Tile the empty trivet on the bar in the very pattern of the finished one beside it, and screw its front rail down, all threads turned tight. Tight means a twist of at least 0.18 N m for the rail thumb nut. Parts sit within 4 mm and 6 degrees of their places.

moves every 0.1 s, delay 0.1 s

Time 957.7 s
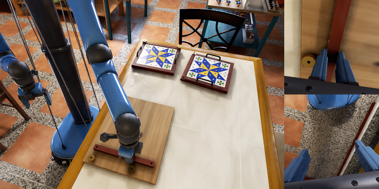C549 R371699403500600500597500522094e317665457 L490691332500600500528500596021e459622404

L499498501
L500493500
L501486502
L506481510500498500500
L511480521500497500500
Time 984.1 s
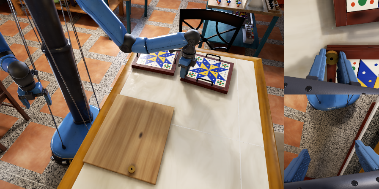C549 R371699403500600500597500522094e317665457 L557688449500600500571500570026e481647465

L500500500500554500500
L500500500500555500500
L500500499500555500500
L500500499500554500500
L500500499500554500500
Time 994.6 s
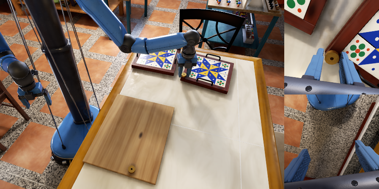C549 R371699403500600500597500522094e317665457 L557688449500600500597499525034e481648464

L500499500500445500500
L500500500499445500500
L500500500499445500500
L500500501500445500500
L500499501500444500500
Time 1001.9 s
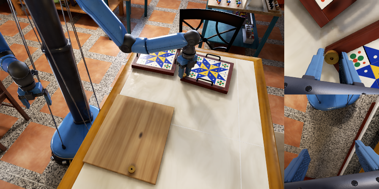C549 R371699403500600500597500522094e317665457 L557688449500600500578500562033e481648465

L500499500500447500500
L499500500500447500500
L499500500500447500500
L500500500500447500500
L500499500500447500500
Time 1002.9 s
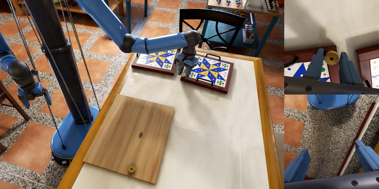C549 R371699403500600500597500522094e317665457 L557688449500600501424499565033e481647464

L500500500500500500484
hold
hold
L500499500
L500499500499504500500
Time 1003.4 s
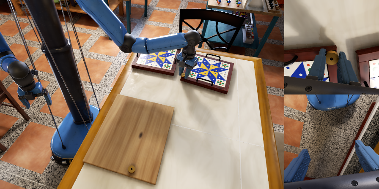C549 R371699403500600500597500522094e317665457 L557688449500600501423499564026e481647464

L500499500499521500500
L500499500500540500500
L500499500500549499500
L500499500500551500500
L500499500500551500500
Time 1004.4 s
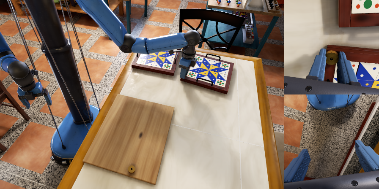C549 R371699403500600500597500522094e317665457 L557688449500600500564500577026e481647464

L500499500500551500500
L500499500500549500500
L500499500500541500500
L500499500500532500500
L500499500500527500500
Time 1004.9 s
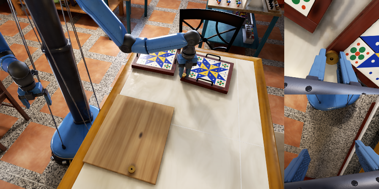C549 R371699403500600500597500522094e317665457 L557688449500600500600500508026e481648465

L500499500500526500500
L500499500500526500500
L500499500500526500500
L500499500500527500500
L500499500500525500500
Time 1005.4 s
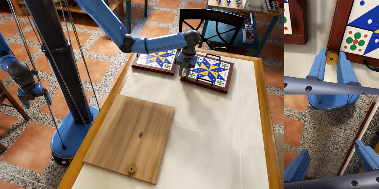C549 R371699403500600500597500522094e317665457 L557688449500600500589500454026e481648465

L500499500500516500500
hold
hold
L500499500500501500512
hold
hold
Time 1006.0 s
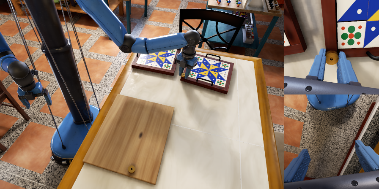C549 R371699403500600500597500522094e317665457 L557688449500600500579500439026e481648465

hold
L499500500
hold
L500499500
L500492500
L500485500
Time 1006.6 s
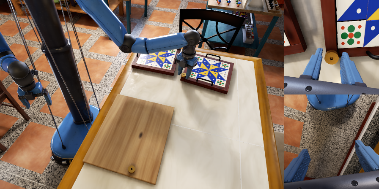C549 R371699403500600500597500522094e317665457 L557688449500600500579500438038e481647464

L500480500499500497500
L499479500499500495500
L499486501
hold
L500500500
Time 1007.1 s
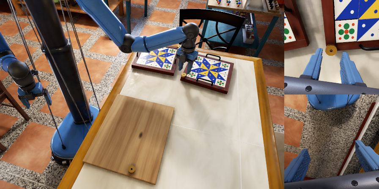C549 R371699403500600500597500522094e317665457 L557679449505600499579496438038e481648465

hold
hold
hold
B503500500
B510504500
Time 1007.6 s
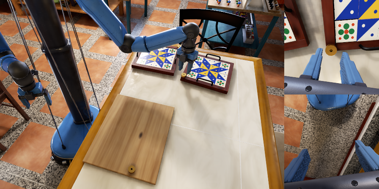C549 R371699403500600500597500522094e317665456 L557679449505600499579496438038e481648464

B518509500
B524512500
B524511501
B518508501
B508504500
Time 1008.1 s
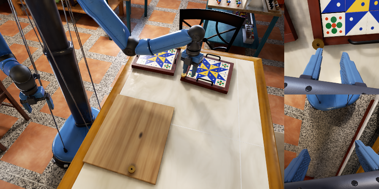C549 R379699393500600500597500523094e325665447 L565680440504600500579496438038e488648455

hold
hold
hold
hold
hold
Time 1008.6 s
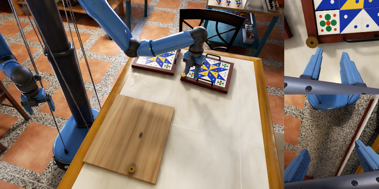C549 R378698394501600499597500522094e325665447 L564678441505600499579495438038e488648455

hold
hold
hold
hold
L493495494498493496500
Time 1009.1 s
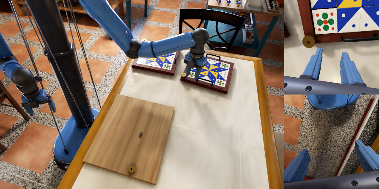C549 R380699392500600500597500522094e325665446 L566680439504600500579496438038e489648455

L489494483497485494500
L485495475496483495500
L483497471496483496500
L482498470496483497500
L482497471495483499500
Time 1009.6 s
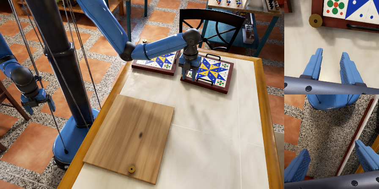C549 R379699393500600500597500522094e325665446 L558677428514599496591486462038e480653451

L481498472495483500500
L482498471495483500500
L482499471495483501500
L482499470495483501500
L482500470496483502500
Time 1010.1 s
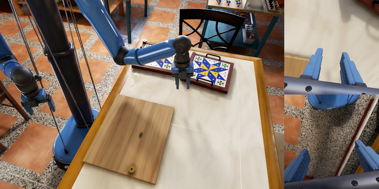C549 R379699393500600500597500522094e325665446 L548676412516598492599483495038e474655446

L482500471496484502500
L481500471495484502500
L481500471495483503500
L481500472496483504500
L482499471497483504500
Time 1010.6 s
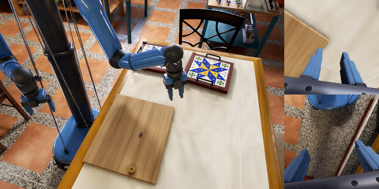C549 R379699393500600500597500522094e325665446 L539676397516598489596487524038e471655442

L482500470497483503500
L482500471497483503500
L482499471497483504500
L482499471497483505500
L482500471498483504500
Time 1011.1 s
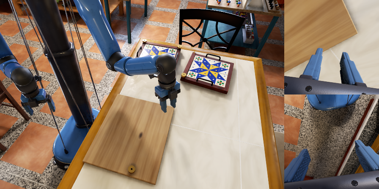C549 R379699393500600500597500522094e325665446 L528676379512599489582496557038e468653434

L482500471498483504500
L481499471499483505500
L481500471500483505500
L482499471500483504500
L482499471501483504500
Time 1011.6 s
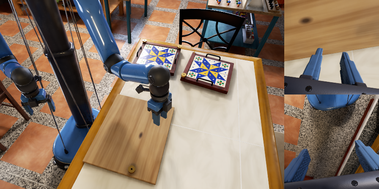C549 R379699393500600500597500522094e325665446 L518676363508599491559503581038e468649425

L481499471502483505500
L481500471503483505500
L482500471504483505500
L482499471505483504500
L482499471503483503500
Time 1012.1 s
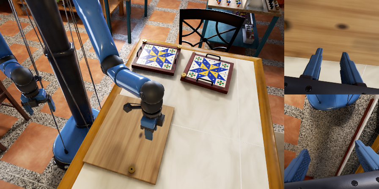C549 R379699393500600500597500522094e325665446 L509676349502600497533502594038e468643414

L482499471501483501500
L481500471500483500500
L481501471499483500500
L482504471499483500500
L483508472500482500500
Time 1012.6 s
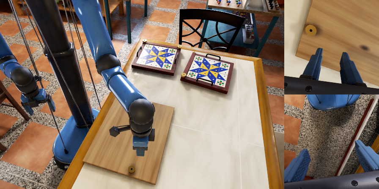C549 R379699393500600500597500522094e325665446 L498677331499600500497500600038e465631401

L485513475500482500500
L487518479499483499500
L491518486499486499500
L495515493499489500500
L499508498500493500500
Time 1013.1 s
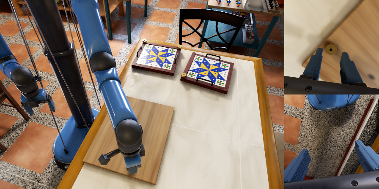C549 R379699393500600500597500522094e325665446 L492685319500600500468500595038e463624394

L500502500500498500500
hold
hold
hold
hold
L502500501
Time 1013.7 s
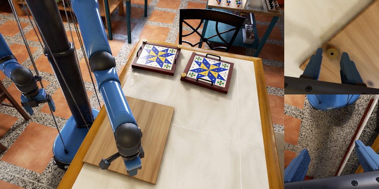C549 R379699393500600500597500522094e325665446 L492687319500600500464500593038e463624394

hold
hold
L500499500
hold
L500500500
L499505501
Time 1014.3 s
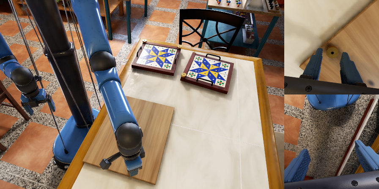C549 R379699393500600500597500522094e325665446 L492687319500600500464500593038e463623394

L499511501
L499514501
L500512501
L500507501
hold
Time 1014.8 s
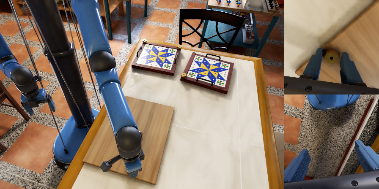C549 R379699393500600500597500522094e325665446 L492692320500600500464500593038e463623394

hold
L500500500500500500479
hold
L500499500
hold
hold
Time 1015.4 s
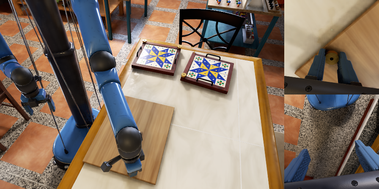C549 R379699393500600500597500522094e325665446 L492693320500600500464500593027e463623394

hold
L500498501
L500492500
L501485501500499500500
L504481508500493500500
L509482519500487500500
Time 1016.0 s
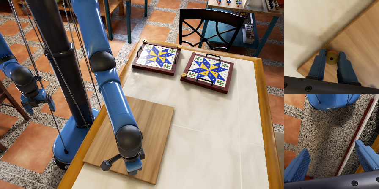C549 R379699393500600500597500522094e325665446 L492689320500600500464500593027e463624394

L514485530500484500500
L518488538500483500500
L521491542500483501500
L521494543501484501500
L521496542501484500500
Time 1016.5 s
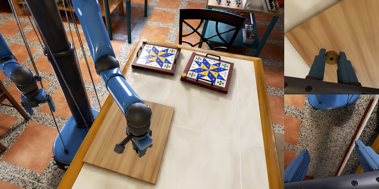C549 R379699393500600500597500522094e325665446 L501681339500600499436501577027e465640410

L521498542500484499500
L521499543498484498500
L521500543496484497500
L521500543495484497500
L521500543495484497500
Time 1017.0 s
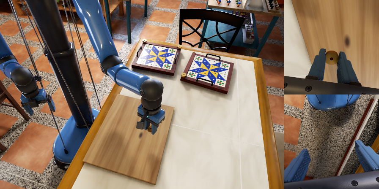C549 R379699393500600500597500522094e325665446 L512681362503600495416506554027e465651427

L521500543496484497500
L521500542497483497500
L521500542498483498500
L521500542498484499500
L521500543498484499500
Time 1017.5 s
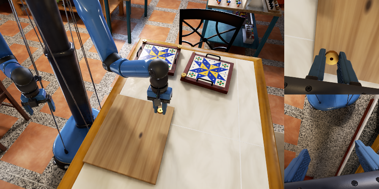C549 R379699393500600500597500522094e325665446 L524680386511599490404513525027e464657441

L521500543499484499500
L521500543499484499500
L522499542499484499500
L521500542500484500500
L521500542500484500500
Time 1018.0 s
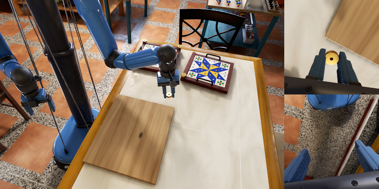C549 R379699393500600500597500522094e325665446 L535681409515598491401514494027e465659450

L521499542500484500500
L521499542500484500500
L521499542500484501500
L521500543500484501500
L521500543500484501500
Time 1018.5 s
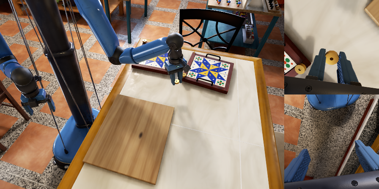C549 R379699393500600500597500522094e325665446 L547680433516599495408513464027e470658456

L521499542500484502500
L521499542500484503500
L521500542500484503500
L521500542500484504500
L521499543500483504500
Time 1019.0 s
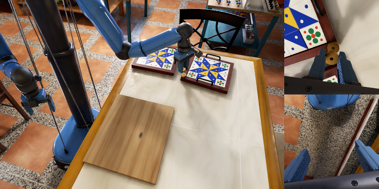C549 R379699393500600500597500522094e325665446 L558681456511599498422508438027e480654463

L521499543500483506500
L521499542500484507500
L521499542500484505500
L521500542500484503500
L521501542500484501500
